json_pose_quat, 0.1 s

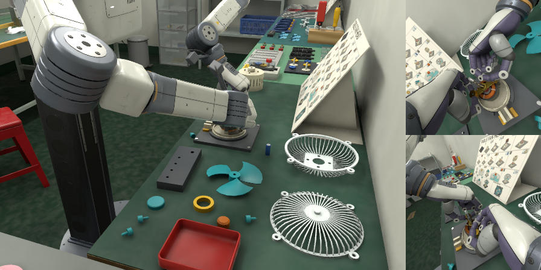R 425 -21 70, -60 51 -62, 64 77 1, 0, tips 19 39 105, 19 50 106, 6 44 71, -10 41 63, -22 39 57. L 432 34 60, 0 1 -100, -100 9 0, 5, tips 18 -32 106, 18 -60 108, 6 -44 64, -10 -40 58, -21 -40 53. Base. Camera 628 -820 459, -28 83 -48, 95 32 0
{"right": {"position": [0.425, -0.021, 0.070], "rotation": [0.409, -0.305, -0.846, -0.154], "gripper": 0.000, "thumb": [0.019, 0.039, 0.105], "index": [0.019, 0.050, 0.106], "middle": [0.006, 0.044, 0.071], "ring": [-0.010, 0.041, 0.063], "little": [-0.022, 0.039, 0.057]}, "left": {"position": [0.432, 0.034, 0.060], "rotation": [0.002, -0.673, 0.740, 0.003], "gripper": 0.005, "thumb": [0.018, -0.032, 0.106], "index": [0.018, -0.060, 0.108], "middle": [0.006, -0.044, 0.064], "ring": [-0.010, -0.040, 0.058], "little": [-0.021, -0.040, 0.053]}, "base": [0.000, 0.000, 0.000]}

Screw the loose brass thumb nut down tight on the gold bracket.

{"right": {"position": [0.424, -0.024, 0.060], "rotation": [0.410, -0.308, -0.845, -0.151], "thumb": [0.018, 0.040, 0.105], "index": [0.019, 0.049, 0.106], "little": [-0.021, 0.040, 0.057]}, "left": {"position": [0.433, 0.035, 0.059], "rotation": [-0.002, -0.609, 0.793, 0.004], "gripper": 0.000, "thumb": [0.020, -0.051, 0.095], "index": [0.023, -0.040, 0.095], "middle": [0.006, -0.045, 0.063], "ring": [-0.010, -0.041, 0.058], "little": [-0.021, -0.040, 0.052]}}
